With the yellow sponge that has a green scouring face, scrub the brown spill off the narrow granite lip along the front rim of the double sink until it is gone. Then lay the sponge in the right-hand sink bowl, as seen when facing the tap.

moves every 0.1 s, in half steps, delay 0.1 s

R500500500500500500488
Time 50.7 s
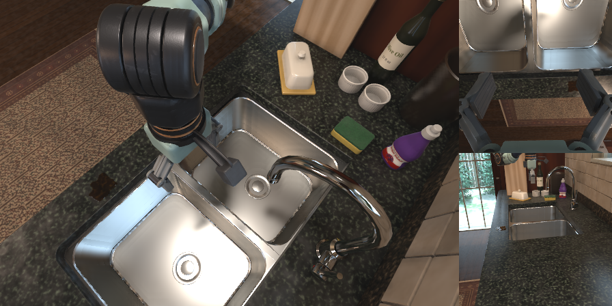C565 R481598292500600500434500425096e488564365

R510508508496500500500
R523520521492500500500
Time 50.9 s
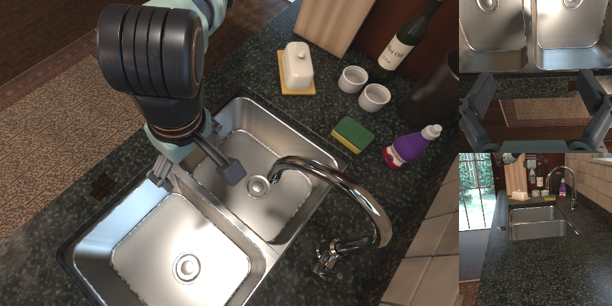C565 R481598292500600499434499425089e488565366

R540534538484500501500
R554542546476502501500
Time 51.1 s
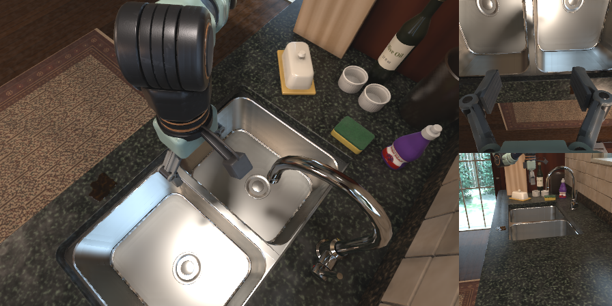C565 R485602296500600494434495425084e490570371

R566546555472502497500
R576548557468502495500
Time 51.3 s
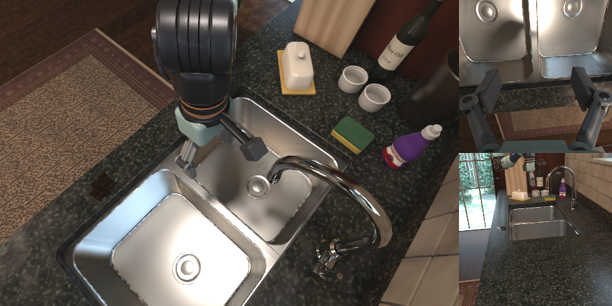C565 R492606302500599484433488426084e493577382

R582546556474502493500
R592546558482502491500
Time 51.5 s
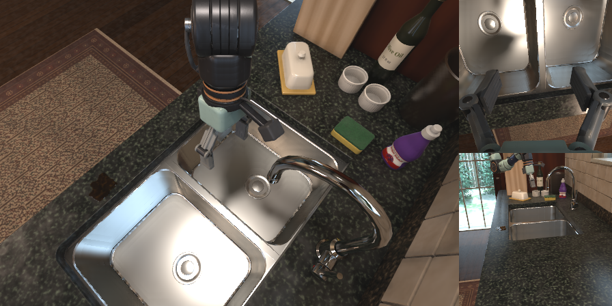C565 R500611308502597474432482428084e495582394

R592538552490502490500
R594536554496502490500
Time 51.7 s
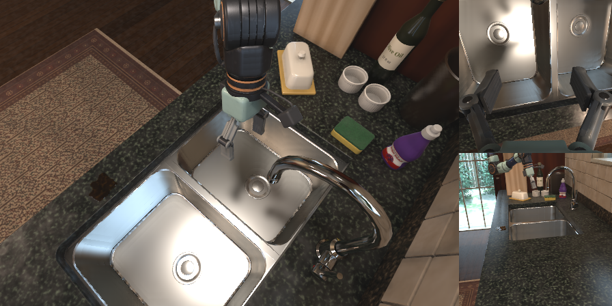C565 R509615313504595470431481430084e497584402

R594534550501500488500
R598532550503500486500
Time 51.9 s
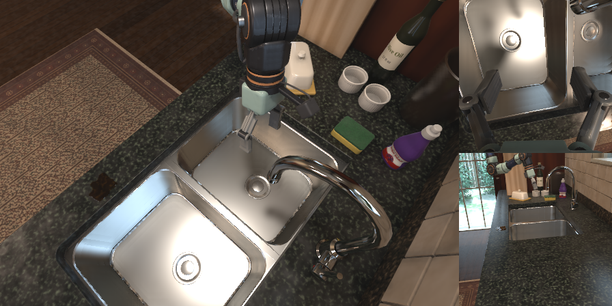C565 R516618317506595470430482430084e497585405

R602528549505500486500
R604526549505500484500
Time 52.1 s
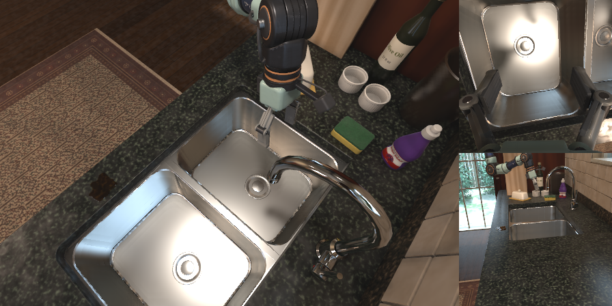C565 R527621322511595471430486430084e498586409

R602524543505500484500
R602524545507500486500
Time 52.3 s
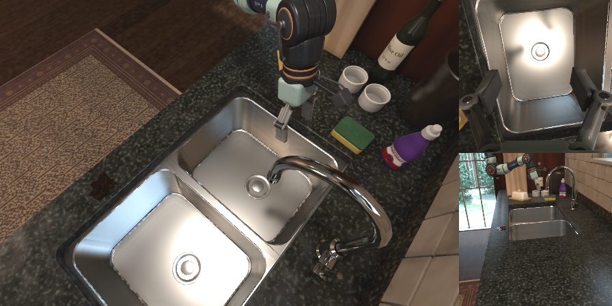C565 R540624328516595472429492430084e499586412

R600520540505500488500
R598516538503500488500
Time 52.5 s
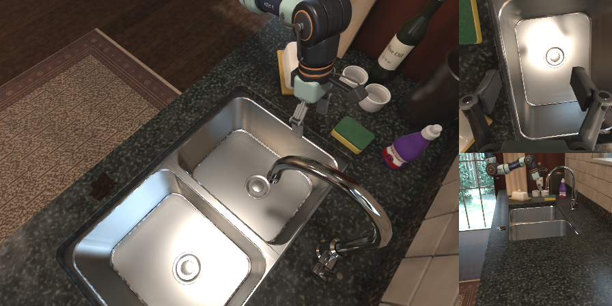C565 R548626331519595474428495430084e500586412

R589514534502500490500
R583514532
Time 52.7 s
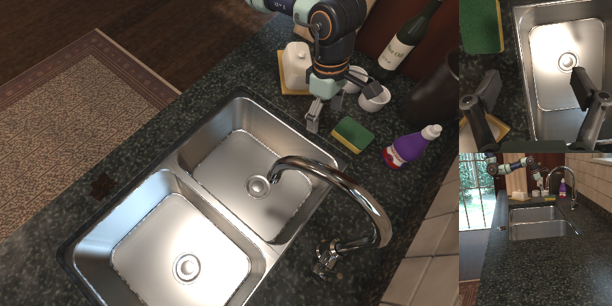C565 R557627335522594474428498431084e501586412

R573512527502500496500
R567512525
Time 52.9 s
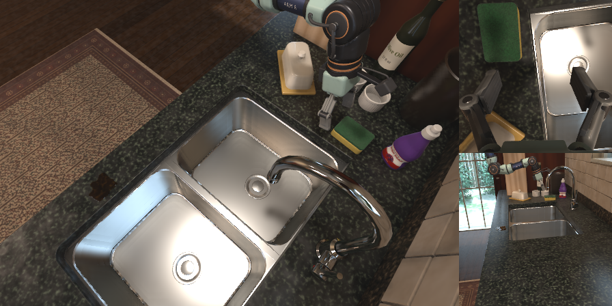C565 R567629339523594475428499431084e504586412

R557508519
R545508518500500498500
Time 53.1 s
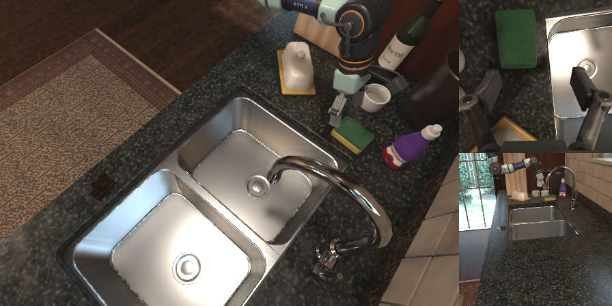C565 R573630341523594475428499431084e507585411

R533506513
R518502507
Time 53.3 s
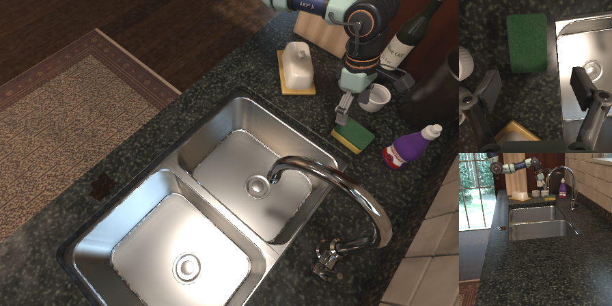C565 R576631342524594475428500431084e507585410

hold
hold
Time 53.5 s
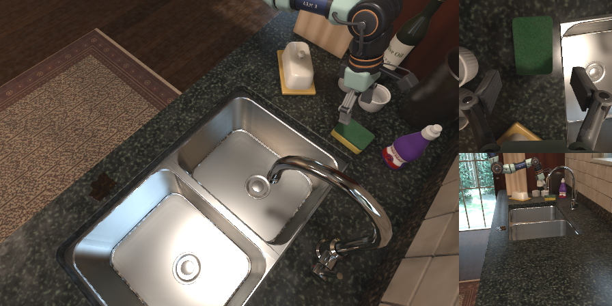C565 R577631343524594475428500431084e508585410

R500504498
R506524492
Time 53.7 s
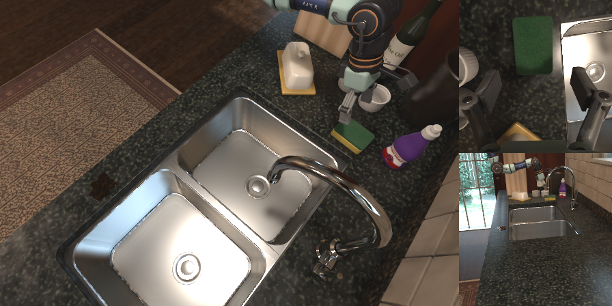C565 R577631343524594475428500431084e508585410

R515544487
R521556483
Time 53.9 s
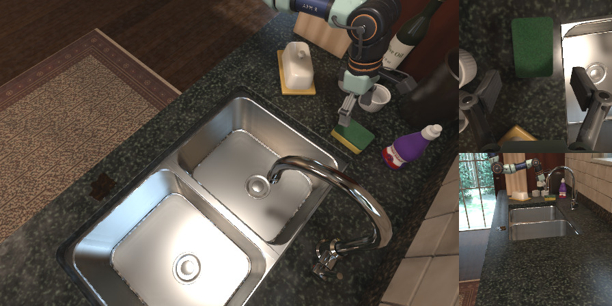C565 R578634342524594475428500431084e509585410

R521554483
R517548487
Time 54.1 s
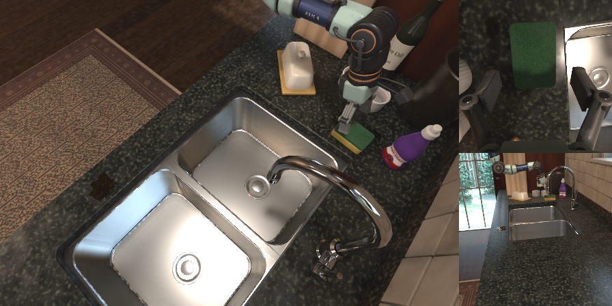C565 R581640340524594475428500431084e511584408

R515540489
R510534490
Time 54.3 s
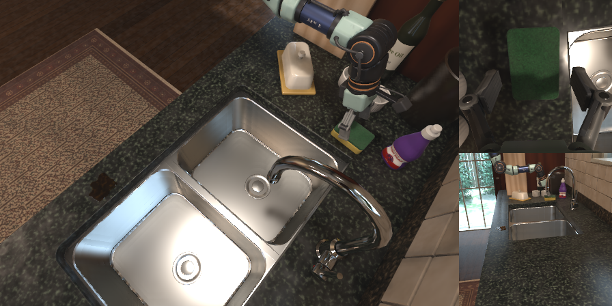C565 R582645339524594475428500431084e513583406

R508526492
R504514496
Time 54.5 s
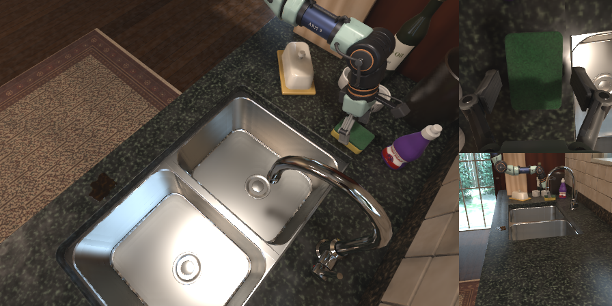C565 R583648338524594475428500431084e514583405

hold
hold
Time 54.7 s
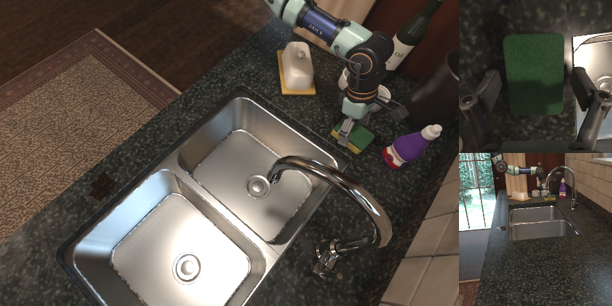C565 R584650337524594475428500431084e515582404

hold
R500500500500500500461
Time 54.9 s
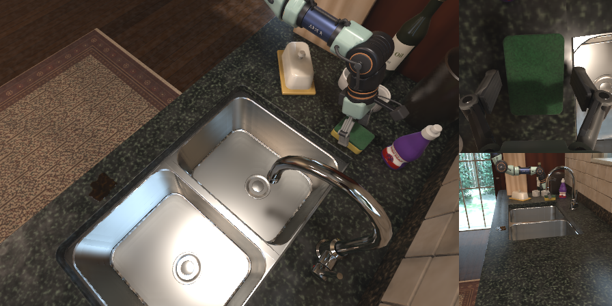C565 R584649337524594475428500431084e515582404

hold
hold
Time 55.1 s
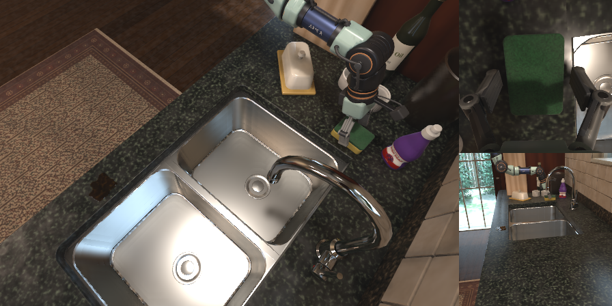C565 R584649337524594475428500431074e515582404

hold
hold
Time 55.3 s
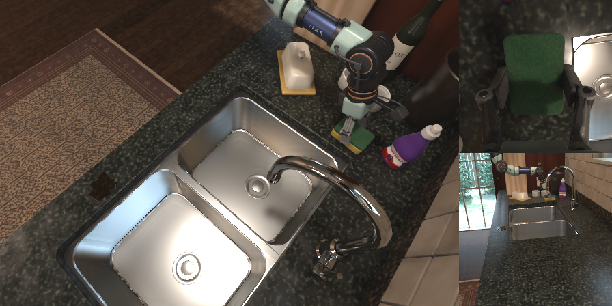C565 R584649337524594475428500431052e515582404

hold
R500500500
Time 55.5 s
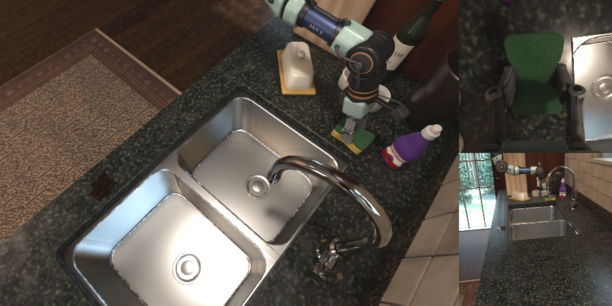C565 R584649337524594475428500431047e515582404

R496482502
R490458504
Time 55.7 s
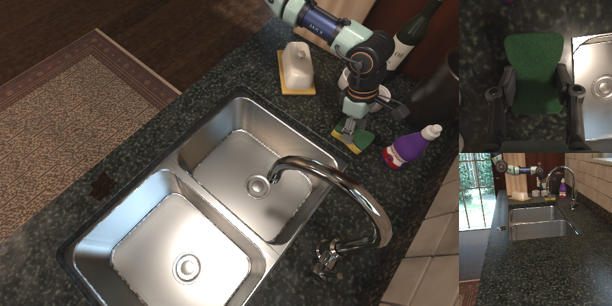C565 R584648337524594475428500431046e514582404

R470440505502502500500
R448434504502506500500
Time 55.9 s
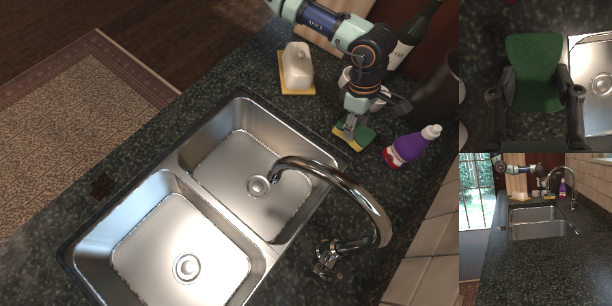C565 R582643338524594475428500431050e514583405

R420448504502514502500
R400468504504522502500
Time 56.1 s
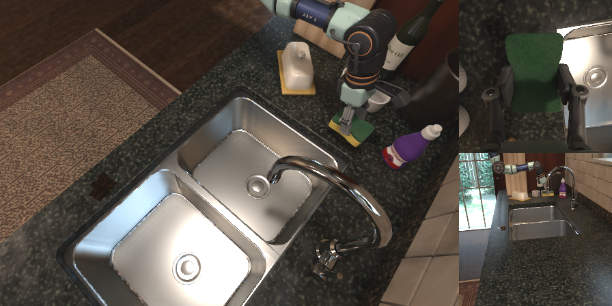C565 R574635338523594474425501434051e508585409

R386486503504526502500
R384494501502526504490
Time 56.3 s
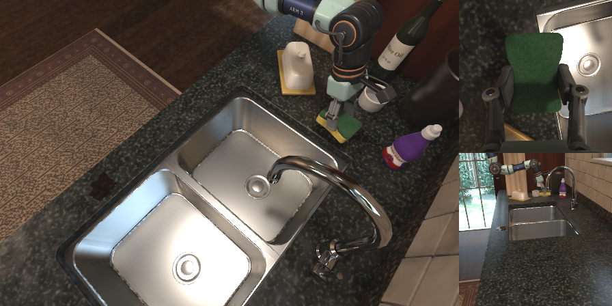C565 R565634339521594474420501439051e505585411

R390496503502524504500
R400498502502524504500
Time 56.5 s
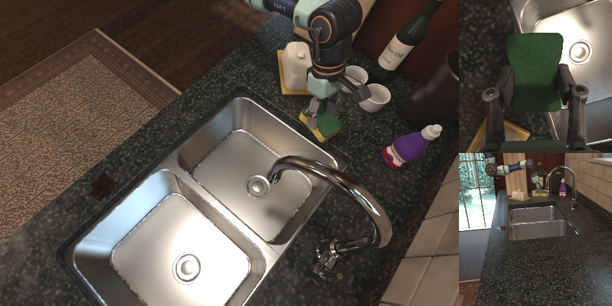C565 R551633339518594473415501448050e498587418

R406498502502522504500
R416498502502518504500
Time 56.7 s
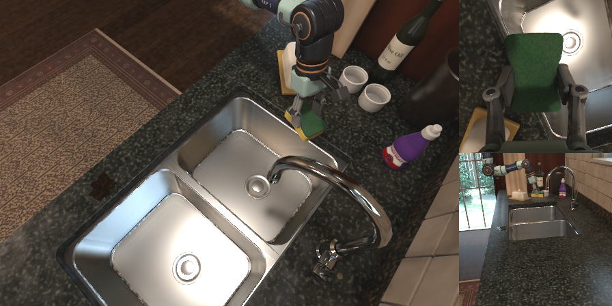C565 R544633339515595472412501453050e496587420

R428498503500514502496
R440500501500510502500
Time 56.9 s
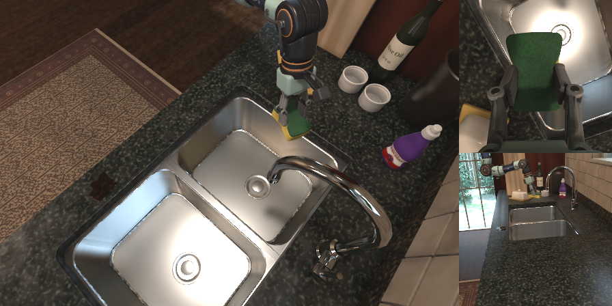C565 R534632339513595472409500459045e494587425

R464500502500504502490
hold
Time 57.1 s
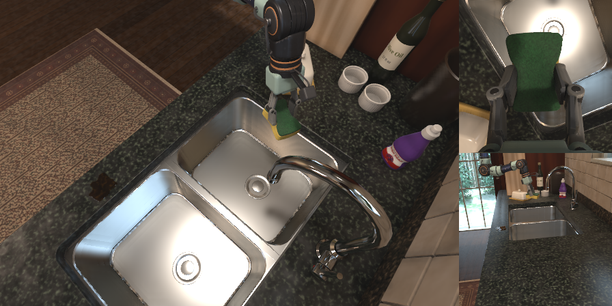C565 R529632340512595471408500461043e493587426

R498500500500500500505
R500500500500502500508
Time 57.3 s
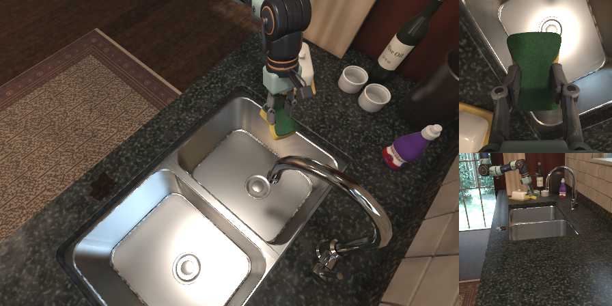C565 R529632340512595471408500461041e493587427

R500500500
hold
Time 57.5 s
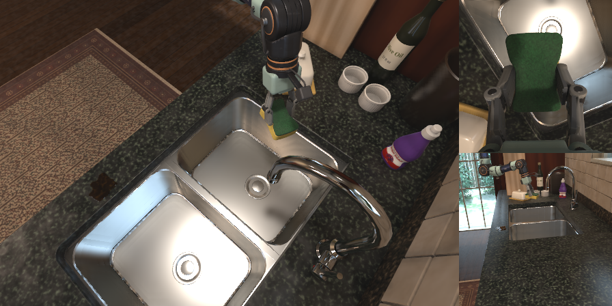C565 R529632340512595471408500462046e493587427

hold
B500497500
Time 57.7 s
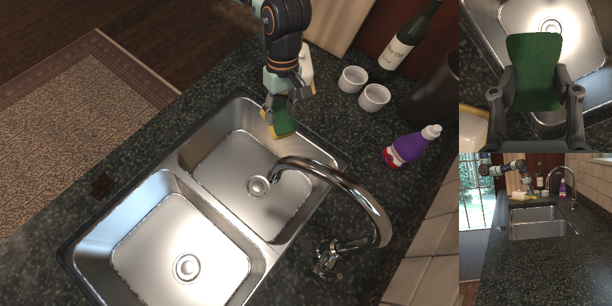C565 R529632340512595471408500462046e493587426

B500488500
B500475499
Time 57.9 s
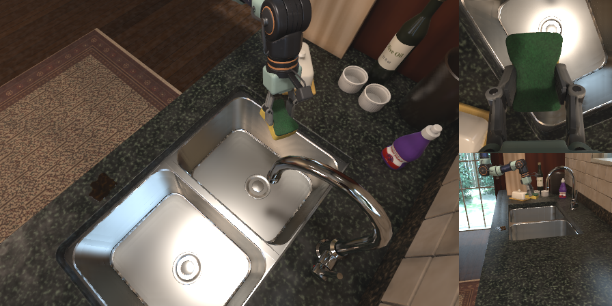C565 R529632339512595471408500462046e493587426

B500462498
B500451498
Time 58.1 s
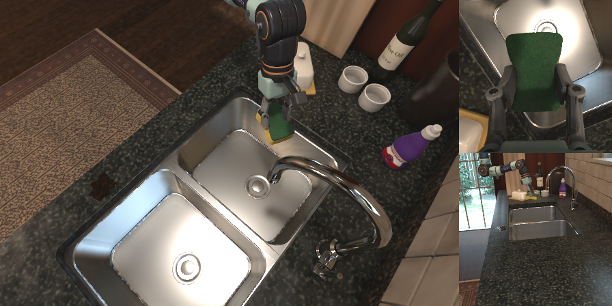C565 R525632335512595471408500462046e490587423

B500441498
B500437498
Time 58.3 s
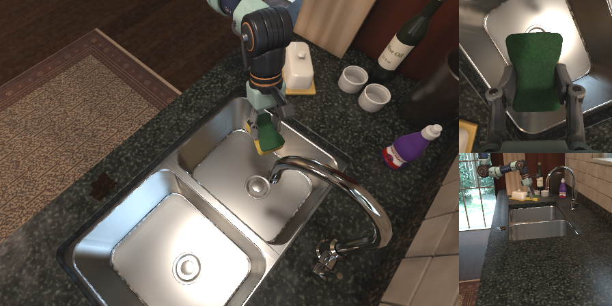C565 R516632324512595471407500462046e479587411

B500433498
B500432498
